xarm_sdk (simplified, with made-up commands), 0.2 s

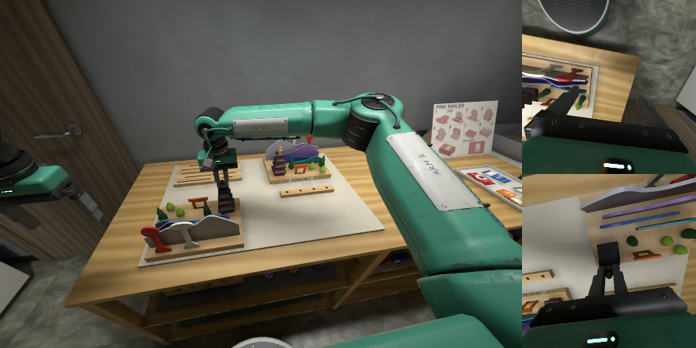R 591 46 169, -1 0 -100, -1 100 0, 15. L 432 365 255, 0 0 -100, 0 100 0, 110. Base. Head -9 39. Camera 140 -11 566, 76 -13 -63, -16 -99 0
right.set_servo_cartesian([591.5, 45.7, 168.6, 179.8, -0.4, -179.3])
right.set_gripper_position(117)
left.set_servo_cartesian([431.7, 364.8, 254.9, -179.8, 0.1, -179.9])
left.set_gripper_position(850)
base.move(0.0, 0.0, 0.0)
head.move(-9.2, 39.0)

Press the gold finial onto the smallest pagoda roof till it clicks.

right.set_servo_cartesian([591.4, 45.8, 169.6, 179.9, -0.4, -179.3])
right.set_gripper_position(233)
left.set_servo_cartesian([431.6, 364.6, 254.8, -179.9, 0.1, -179.9])
base.move(0.0, -0.1, 0.0)
